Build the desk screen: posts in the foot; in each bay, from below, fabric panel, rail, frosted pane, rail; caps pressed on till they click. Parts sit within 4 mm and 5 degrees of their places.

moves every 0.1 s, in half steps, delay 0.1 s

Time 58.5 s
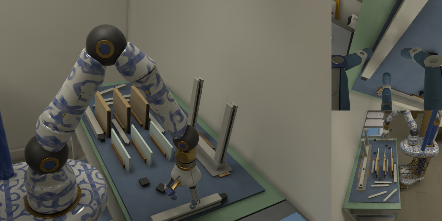C531 R527689420513599507455499589060t500462646i533519646m467519646e465567420

R500504500
R501510498
R503522499
R502534501
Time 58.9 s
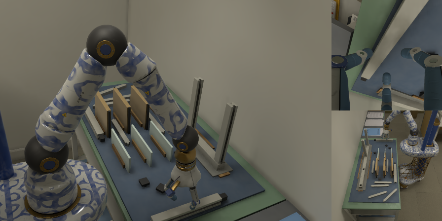C531 R528691420513599507455500589060t500462646i533519646m467519646e465568420

R501540503
R500540500t500501500i499499500m501500500
R500530500t500505500i497498500m504498500
R500520500
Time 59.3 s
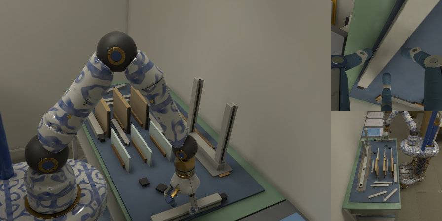C531 R528699420513599507455500589060t500462646i533519646m467519646e472571420

Rt500504500i497498500
R500502500t500504500i497498500m503498500
Rt500504500i497498500m503498500
Rt500504500i497498500m503498500
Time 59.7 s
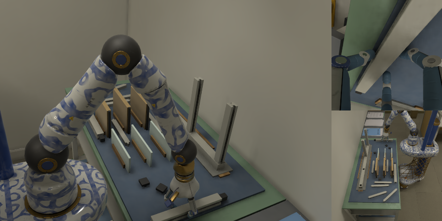C531 R528702420513599507455500589051t500467646i529517646m471517646e474573420

Rt500499500i497498500m503498500
Ri497498501m503498501
Ri497498501m503498501
Ri496498500m504498500
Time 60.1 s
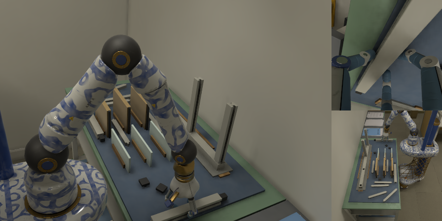C531 R528702420513599507455500589045t500467647i525515647m475514647e474573420

Ri495497500m505497500
Ri495497500m505497500
Ri496498500m505497500
Ri495497500m505497500
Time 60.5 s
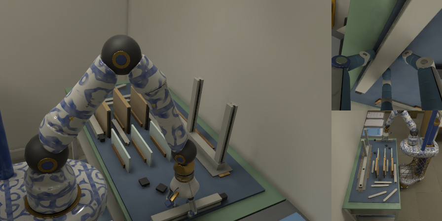C531 R528702420513599507455500589037t500467647i520512647m480512647e474573420

Ri495497500m505497500
Ri495497500m505497499
Ri495497500m506496499
Ri495497499m506496499
